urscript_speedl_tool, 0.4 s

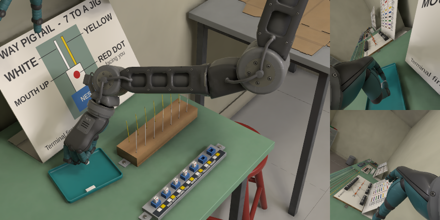R -309 536 898, -27 91 -31, -61 -41 -68, 96, tips 15 -12 123, 21 106 124, 4 106 125, -13 107 122. L -214 908 888, -3 100 2, 63 1 78, 0, tips 18 -35 106, 19 -55 108, 6 -45 63, -10 -42 56. Base. Camera 941, -1 64 77, 100 1 0

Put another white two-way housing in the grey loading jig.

speedl(in_tool([0.000, 0.000, 0.000, 0.00, 0.00, 0.00]), a=5) # right
rq_move(0) # right
set_thumb([0.000, 0.000, 0.000]) # right
set_index([0.000, 0.000, 0.000]) # right
set_middle([0.000, 0.000, 0.000]) # right
set_ring([0.000, 0.000, 0.000]) # right
speedl(in_tool([-0.106, 0.006, -0.101, 0.13, 0.90, 0.17]), a=5) # left
rq_move(255) # left
set_thumb([0.000, 0.000, 0.000]) # left
set_index([0.000, 0.000, 0.000]) # left
set_middle([0.000, 0.000, 0.000]) # left
set_ring([0.000, 0.000, 0.000]) # left
set_base([0.000, 0.000, 0.000])
